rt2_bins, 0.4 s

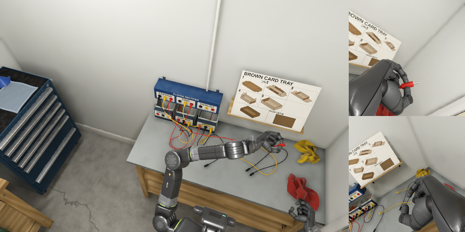R 425 -263 370, 31 85 -42, 94 -35 -1, 9, tips 17 29 106, 18 64 108, 6 43 74, -10 40 66, -22 39 59. L 514 -93 634, 24 -94 -23, -97 -24 0, 0, tips 16 -35 106, 20 -56 108, 7 -45 63, -10 -43 55, -22 -42 51. Base. Camera -195 -20 1602, 49 34 -81, 56 -83 -1

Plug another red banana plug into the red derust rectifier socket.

0 128 128 128 128 128 128 230 128 128 128 128 128 128 128 128 128 128 128 128 128 128 128 129 121 161 120 127 131 254 128 128 128 128 128 128 128 128 128 128 128 128 128 128 128 128 128 128
